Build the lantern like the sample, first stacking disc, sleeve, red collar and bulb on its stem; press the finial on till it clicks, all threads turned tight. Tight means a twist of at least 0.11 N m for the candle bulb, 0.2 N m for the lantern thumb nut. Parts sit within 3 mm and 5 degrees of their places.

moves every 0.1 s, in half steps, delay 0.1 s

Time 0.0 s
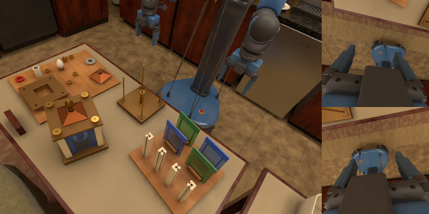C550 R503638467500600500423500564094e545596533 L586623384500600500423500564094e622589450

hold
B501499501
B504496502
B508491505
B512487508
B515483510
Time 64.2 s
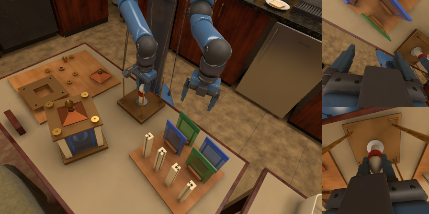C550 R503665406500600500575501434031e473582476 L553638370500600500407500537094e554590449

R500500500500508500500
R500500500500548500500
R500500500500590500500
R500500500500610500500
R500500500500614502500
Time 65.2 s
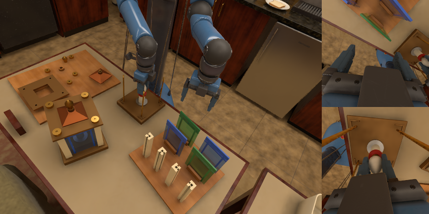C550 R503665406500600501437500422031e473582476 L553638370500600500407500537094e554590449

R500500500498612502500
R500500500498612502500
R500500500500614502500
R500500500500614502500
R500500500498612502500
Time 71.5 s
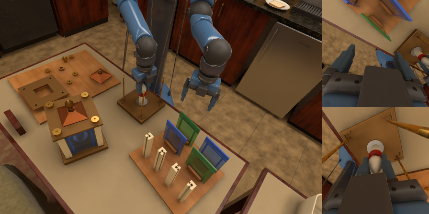C550 R503665406500600501409500459031e474581475 L553638370500600500407500537094e554590449

R500500500498614502500
R500500500498616502500
R500500500500616502500
R500500500500616500500
R500500500500616502500
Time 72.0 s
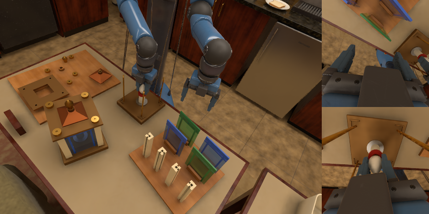C550 R503665406500600501422499562031e473581476 L553638370500600500407500537094e554590449

R500500500500616502500
R500500500498614500500
R500500500498614500500
R500500500500608502500
R500500500500570500500
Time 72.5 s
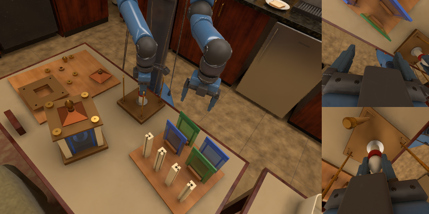C550 R503665406499600501526499597032e474581475 L553638370500600500407500537094e554590449

R500500500500526500500
hold
hold
R498500500500502500515
hold
hold
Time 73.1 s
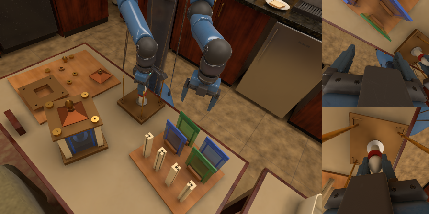C550 R503665406500600501536499593031e474581475 L554638370500600500407500537094e554590449

hold
R500500500
hold
R500488500
R500468502
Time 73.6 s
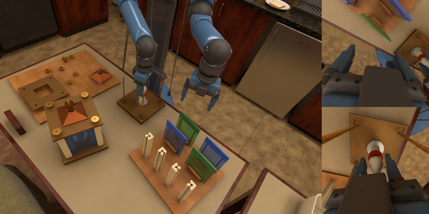C550 R503665406499600501537499593046e473581476 L553638370500600500407500537094e554590449

R500446500
R498426502
R487416505
R471420508
R445434511
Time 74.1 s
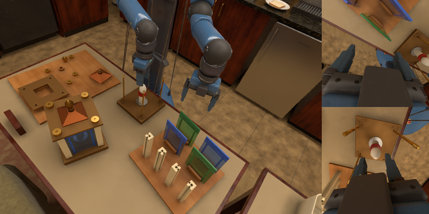C550 R500645407500600500537500593046e470585481 L553638370500600500407500537094e554590449

R418452519
R399470525
R387488528
R385498528
R385500528
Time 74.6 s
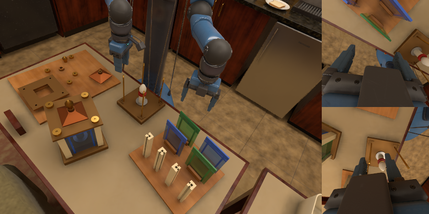C550 R473638413500600500537500593046e459591491 L553638370500600500407500537094e554590449

R387500528
R385500528
R385500526
R387500528
R387500528
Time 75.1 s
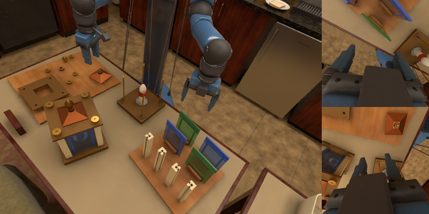C550 R439638421500600500537499593046e451593498 L553638370500600500407500537094e554590449

R385500528500502500500
R387500528
R387500528
R391500525
R397500524
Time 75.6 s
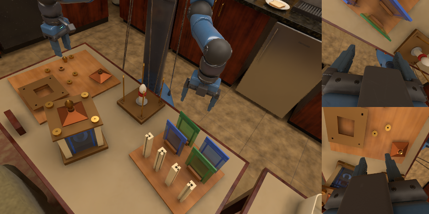C550 R412638428501600500538499593046e444593500 L553638370500600500407500537094e554590449

R414500520
R440500515
R467500507
R488498502
R498498500
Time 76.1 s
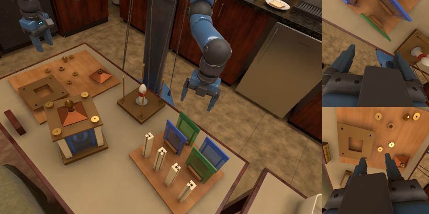C550 R397638431501600500538499593046e439592498 L553638370500600500407500537094e554590449

hold
hold
B500503498
B502510493
B504521486
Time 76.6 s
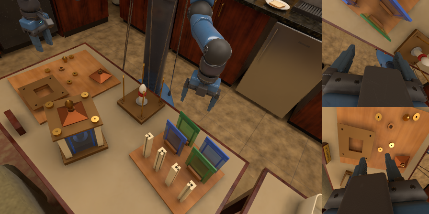C550 R398638432500600500539499592046e440592498 L553638369500600500407500537094e555590448

B506532479
B508542472
B510550467
B512556463
B513560460
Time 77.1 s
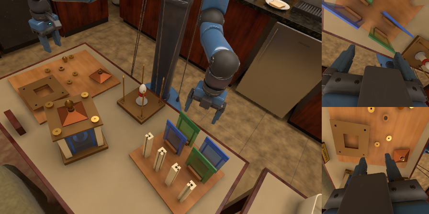C550 R411638431500600500550500587046e458592492 L557638349500600500413500549094e567590430

B513561459
B513560459
B512557460
B511554463
B510548468
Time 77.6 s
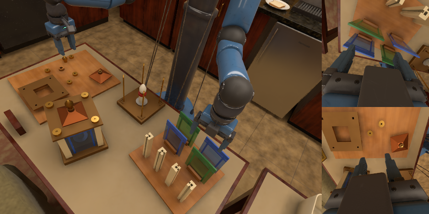C550 R424638428500600501561499579046e482592481 L557638327500600500420500560094e579590403

B508540473
B506530479
B504519487
B502509494
hold
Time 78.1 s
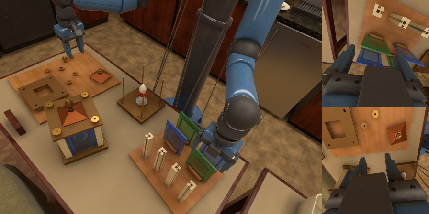C550 R430638425500600501567499575046e491592475 L557638315500600501425499566094e583590390

hold
hold
hold
hold
L494508483496504505492 B500500500
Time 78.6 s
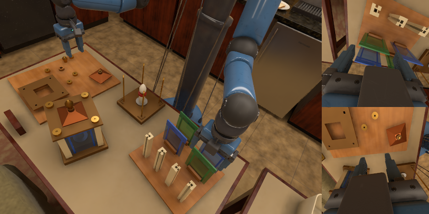C550 R430638427500600500567499575046e491592475 L556638317500600500425500566094e583590391

L482512471491508508473
L470518455485510514500
L460524442481514519460
L459526436480516521465
L463524438480514521473
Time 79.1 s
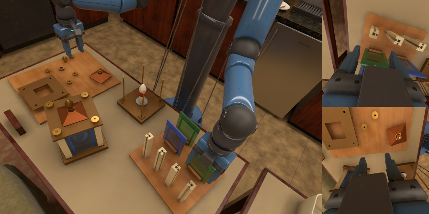C550 R429638427500600500567499575046e491592475 L548643303485598487432500574057e582588386

L472518454484510517500
L481510469490508511500
L492504486
L498500497
L500498500498500501500
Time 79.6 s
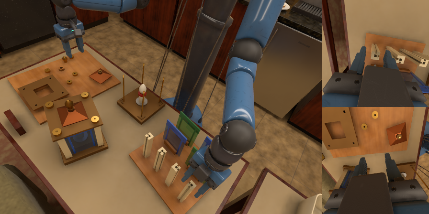C550 R430638426500600500567499575046e491592475 L543646296476595481437500578044e582587383

hold
L500504500
L499520503
L497538507
L498554504
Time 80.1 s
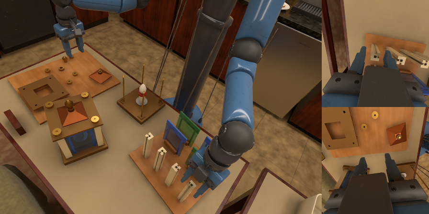C550 R430638426500600500567499575046e491592475 L543651297476595481437500578044e582587383

L498560501
L500552500
L501540502
L501522502
hold
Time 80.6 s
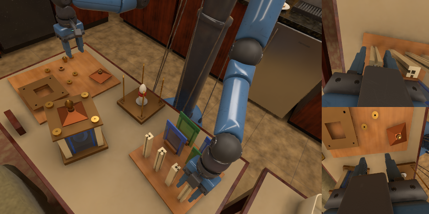C550 R430638426500600500567499575046e491592475 L543663297476595481437500578044e581586381

hold
L501498502500500500460
L500500500500500500460
L500500500500500500460
hold
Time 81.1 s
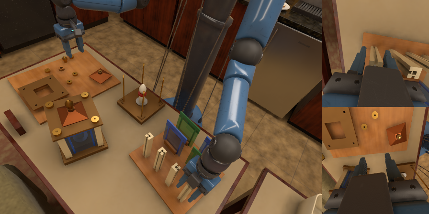C550 R430638426500600500567499575046e491592475 L543663297476595481437500578029e581586381

L500500500500500500471
hold
hold
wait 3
L500480500
L500458500
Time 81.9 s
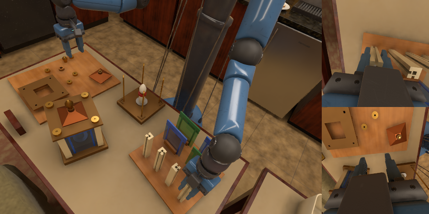C550 R430638426500600500567499575046e491592475 L543663297476595481437500578026e581586382

L500436500
L502422503
L501414509
L502414515
L502420527500498500500
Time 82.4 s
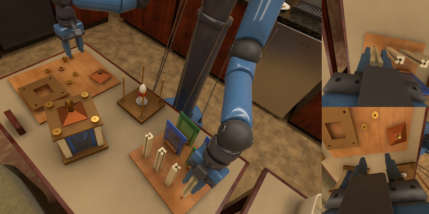C550 R430638426500600500567499575046e491592475 L543643298476595480437500578026e582588386

L503424540
L506432560501498502500
L506438576501498502500
L508454594501496502500
L508468605501496502500
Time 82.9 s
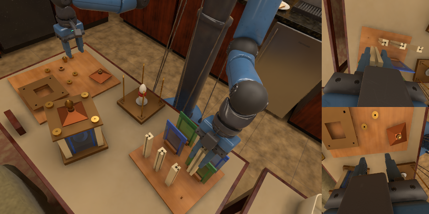C550 R430638426500600501567499575046e491592475 L545624316476595480435500576026e586593399

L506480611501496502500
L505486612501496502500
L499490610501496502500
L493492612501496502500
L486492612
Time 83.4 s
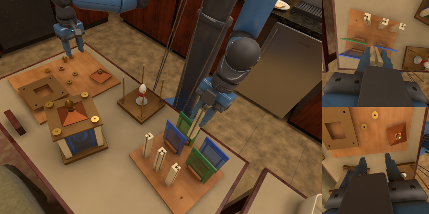C550 R430638426500600500567499575046e491592475 L546620343475595479432499573026e595596423

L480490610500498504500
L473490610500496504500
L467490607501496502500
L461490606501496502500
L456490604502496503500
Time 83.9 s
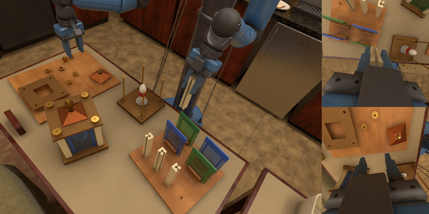C550 R430638427500600500567499575046e491592475 L539617373475594477429498571026e610594434

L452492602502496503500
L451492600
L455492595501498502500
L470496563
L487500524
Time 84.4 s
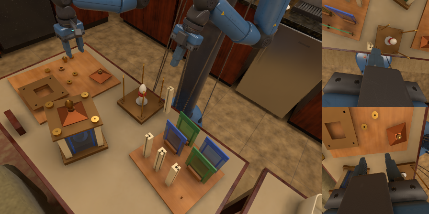C550 R430638426500600500567499575046e491592475 L527614399474594476427497568000e613594425

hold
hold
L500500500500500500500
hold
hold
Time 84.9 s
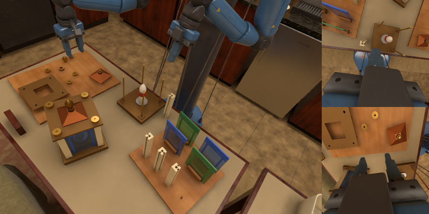C550 R430638426500600500567499575046e491592475 L526614400474594477427496568000e613595425

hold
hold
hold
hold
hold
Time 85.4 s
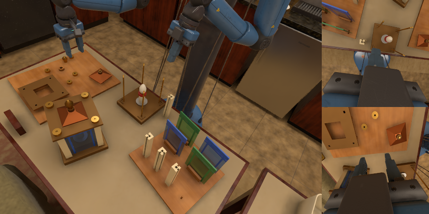C550 R430638427500600500567499575046e491592475 L526614400474594477427496568000e613595425

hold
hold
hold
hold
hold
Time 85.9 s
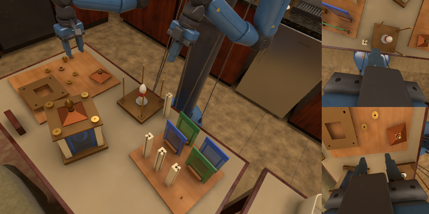C550 R430638426500600500567499575046e491592475 L526614400474594477427496568000e613595425

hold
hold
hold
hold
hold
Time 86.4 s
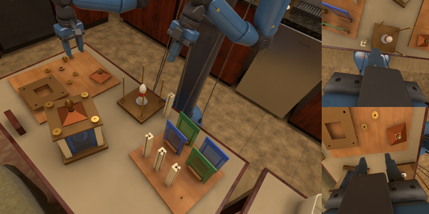C550 R430638426500600500567499575046e491592475 L526614400474594477427496568000e613595425

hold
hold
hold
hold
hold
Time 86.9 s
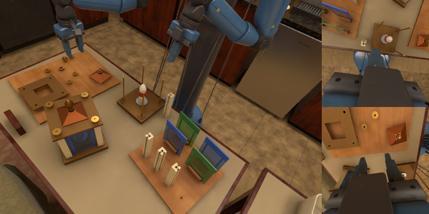C550 R430638426500600500567499575046e491592475 L526614400474594477427496568000e613595425

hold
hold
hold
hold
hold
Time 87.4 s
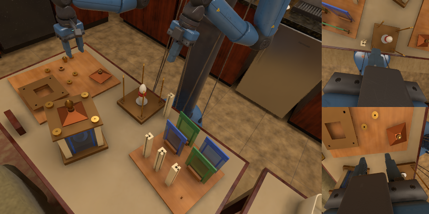C550 R430638426500600500567499575046e491592475 L526614400474594477427496568000e613595425

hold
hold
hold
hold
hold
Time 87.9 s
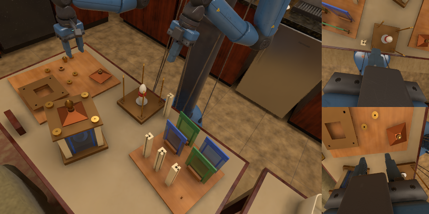C550 R430638426500600500567499575046e491592475 L526614400474594477427496568000e613595425

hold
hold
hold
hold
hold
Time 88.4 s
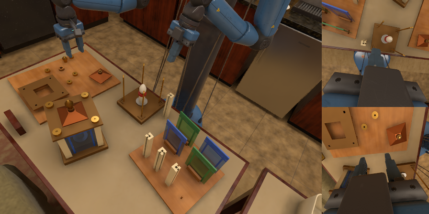C550 R430638426500600500567499575046e491592475 L526614400474594477427496568000e613595425

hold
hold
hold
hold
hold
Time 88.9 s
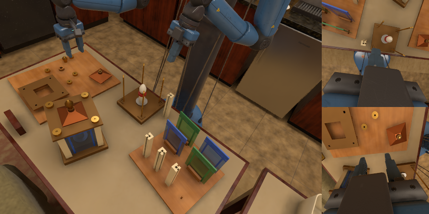C550 R430638426500600500567499575046e491592475 L526614400474594477427496568000e613595425

hold
L502508499498512501510
L502520496498526501500
L503534493498544501500
L504544491497560502518
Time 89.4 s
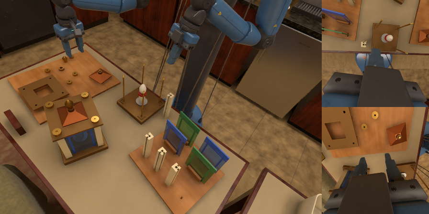C550 R430638426500600500567499575046e491592475 L527619399469593481441497581005e617593428

L505552490498570504500
L505556490498576504509
L505558490496578505500
L508558490497580507508
L508558490499580505500
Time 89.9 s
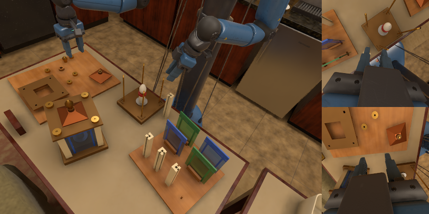C550 R430638427500600500567499575046e491592475 L528634396460591505508498600035e617592438

L508558490499578505506
L509552492498570504500
L510544494499562503503
L509532495501546502500
L505520497501530502500
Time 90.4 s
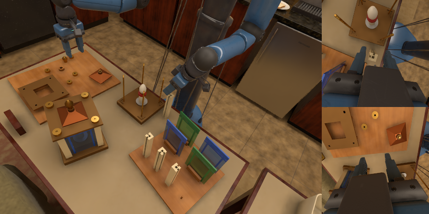C550 R430638426500600500567499575046e491592475 L530648394467590530566499575044e606595434

L503508498498514501500
L502502499
hold
hold
L501520502
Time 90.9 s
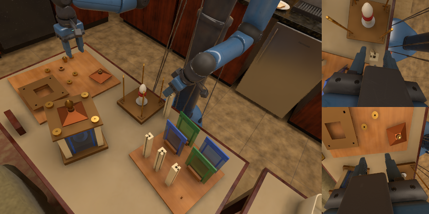C550 R430638427500600500567499575046e491592475 L531649394468590530569500573044e605595433

L500542504
L500556504
L501560502
L502554499
L502540499
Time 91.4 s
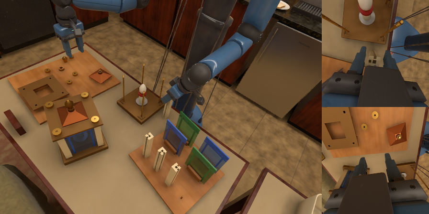C550 R430638426500600500567499575046e491592475 L531664394468590530569500573044e605595432

L500522500
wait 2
L500498500500500500460
L500500500500500500460
L500500500500500500460
hold
